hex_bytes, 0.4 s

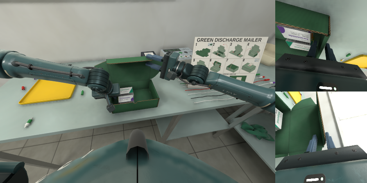R 52 216 410, -84 0 55, -1 -100 -2, 29. L -139 383 329, -6 90 42, -99 1 -16, 28. Base. Head 0 46. Camera 439, 0 72 70, 100 0 0

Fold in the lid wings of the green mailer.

7BE938621B137F6B8B7E27FC80A5BE8148117ED7CE800800800800800
